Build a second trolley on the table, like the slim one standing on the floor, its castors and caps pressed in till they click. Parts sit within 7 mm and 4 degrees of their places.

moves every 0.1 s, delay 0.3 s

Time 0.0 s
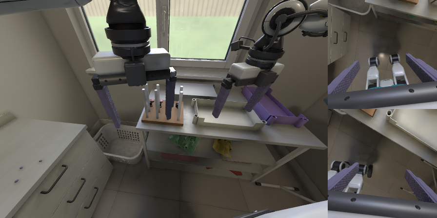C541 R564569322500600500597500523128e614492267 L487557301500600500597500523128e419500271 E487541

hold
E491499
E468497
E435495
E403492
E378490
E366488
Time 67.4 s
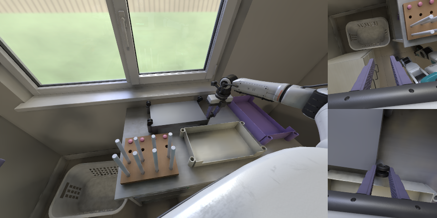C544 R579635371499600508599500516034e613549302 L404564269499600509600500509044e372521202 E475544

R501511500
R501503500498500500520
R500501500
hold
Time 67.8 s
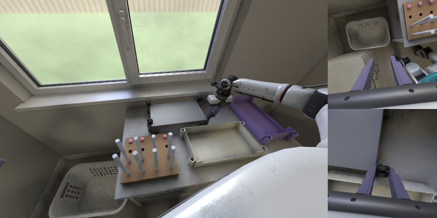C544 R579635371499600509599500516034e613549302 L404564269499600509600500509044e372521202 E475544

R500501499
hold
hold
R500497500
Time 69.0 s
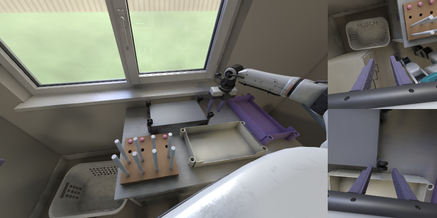C544 R578622370498600507600501504054e615546300 L404563269499600508600500509044e372521200 E475544

R499500501498543501500
R499502501498543501500
R498504501498544501500
R498506500498543501500
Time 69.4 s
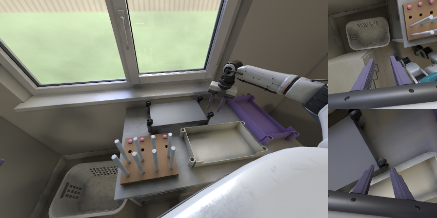C544 R578620370500600504584502447046e613546301 L404563269499600508600500509044e372521200 E475544

R499508500498536500500
R499509500499529500500e497500503
R499506500500517500500
hold
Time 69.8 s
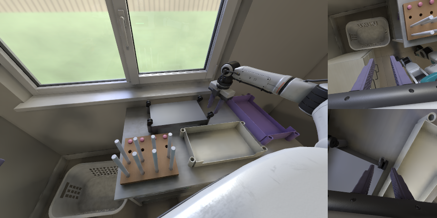C544 R577622371500600501542501409046e611547303 L404563269499600508600500509044e372521200 E475544

hold
R501513500
R501527500
R500535500499499500500
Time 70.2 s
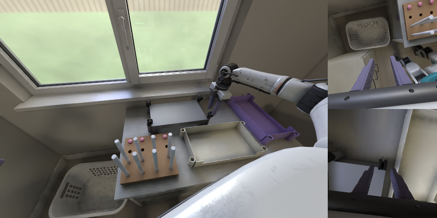C544 R577624371500600500515500401046e610547304 L404563269499600508600500509044e372521200 E475544

R499537500
R500538500
R500538500
R500533500
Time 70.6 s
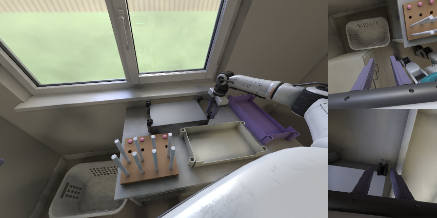C544 R577636371500600499516499401046e609550305 L404563269499600508600500509044e372521200 E475544

R500526500
R500514500
hold
R500500501
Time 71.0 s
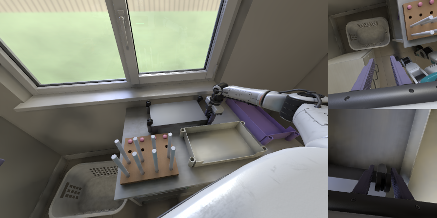C544 R577651371500600499516499401046e605556306 L404563269499600508600500509044e372521200 E475544

R500500501501500500460
R500500500500500500460
R500500500500500500460
R500500500
R500500500500500500467
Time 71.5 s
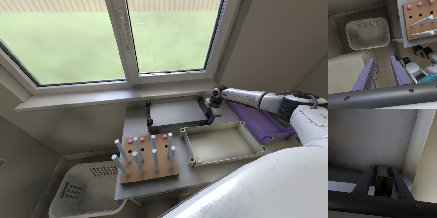C544 R577654371500600500516500401046e604558307 L404563269499600508600500509044e372521200 E475544

hold
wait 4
R503492498499500504500
R502484496499500509500
R485478496499498514500
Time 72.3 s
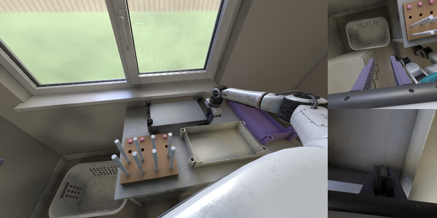C544 R577654371500600500516500401027e604558307 L404563269499600508600500509044e372521200 E475544

R467475495499495515500
R456474492499494517500
R452474489499494519500
R455476487499495520500
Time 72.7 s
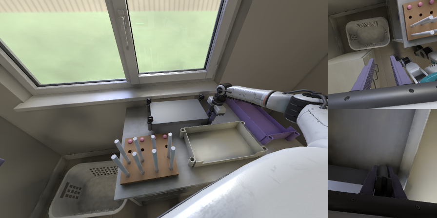C544 R575649369491600498517499402027e607556305 L404563269499600508600500509044e371521200 E475544

R456479485499494519500 L503498500500501499490
R459482483499494519500 L514491503502502494500
R461483483499494519500 L528482506504504489500
R463482483499494519500 L536476508504505485500
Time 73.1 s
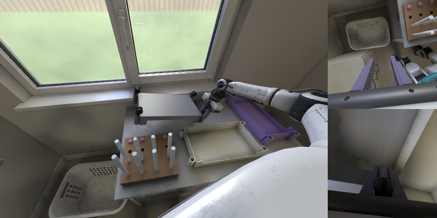C544 R556638365467594494526503404027e609554303 L404563269499600508600500509044e372521200 E475544

R464483482499493518500e501502499 L540473508504506483500
R464484482499492517500 L540473508505506482500
R465483482499492517500 L540473508505505482500
R465482481499492518500 L540472508505505483500e501497506
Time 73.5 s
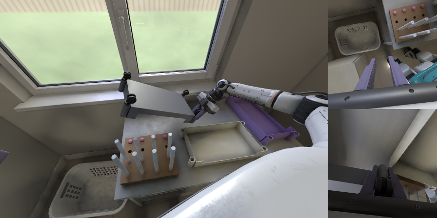C544 R539630357444582488534510407027e611556301 L414556271514598512599485503034e372520202 E475544

R466483481499492518500 L540472508505506483500e501497506
R466483480498492517500 L540472508505506482500e501499507
R465482480498491516500 L539471508505506482500
R465482480498491516500 L540470508505505483500
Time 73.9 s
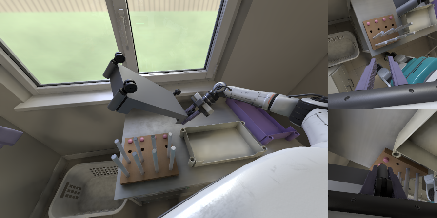C544 R523623349427566479542519411027e609558302 L432544275540590517592460493034e373518205 E475544

R466482480498491516500 L541470508505505483500
R467482481498490516500 L540470508505506482500
R467482480498490515500 L538471507505506482500
R467483480498490515500 L536472507505505482500e502503512
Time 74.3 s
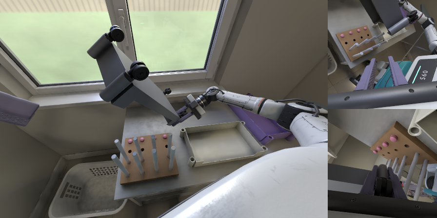C544 R508616341417546467548528417027e605564303 L450531278564575518577439482034e374518210 E475544

R468483480498490515500 L534473506505505483500e502508515
R469482480498490515500 L533474506505506483500e503519524
R470483481497491513500 L532476508505506483500e505527530
R473485484498492512500 L530482510504504486500e508525531
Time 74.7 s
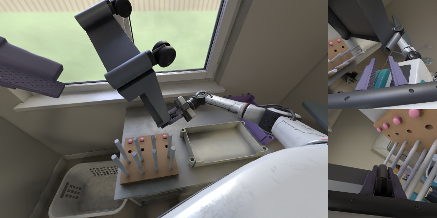C544 R493608332415524453553538424027e595573306 L467518282582554516557423471034e375519217 E475544

R478488487498494510500 L526488511503502491500e510515527
R488492492499497505500 L515494507e506508515
R496497497 L505498502500500498500e501503503
L500500499500500499500
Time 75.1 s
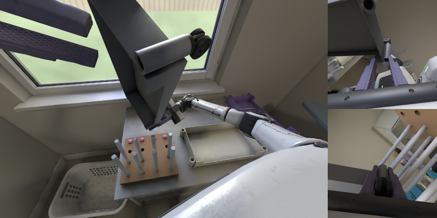C544 R480601324420504440554548431027e581580309 L481508285594532512535414462034e377528229 E475544

R500500500500500500500
hold
L499500500
L491500500501502497500e500513502
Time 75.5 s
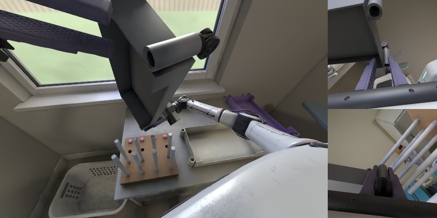C544 R477599322421500438554550432027e578581309 L485507287595528512531413461034e379530233 E475544

L484500501501503495500e500523503
L485500503501503495500e500521504
L493499505501502496500e504516507
L509498510500501498500e509510516
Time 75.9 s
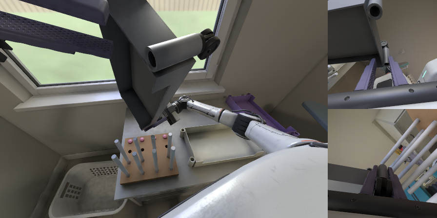C544 R477600322421500438554550432027e577581309 L483507287596527511529413460034e378532233 E475544

L522498517
L530498521
L531497522500500500500
L528497519
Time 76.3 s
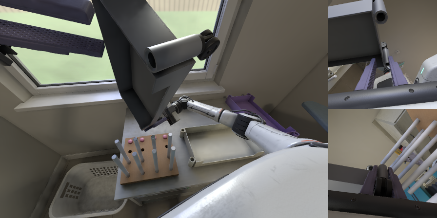C544 R477600322421500438554550432027e578581309 L481507290597521508523412458034e381540237 E475544

L522498516
L512499509
hold
hold
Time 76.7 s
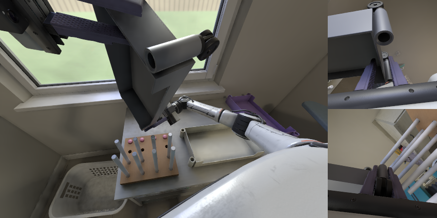C544 R477600322421500438554550432027e577581309 L494506299597521507522412458034e389537249 E475544

L499499499500500500466
hold
hold
hold
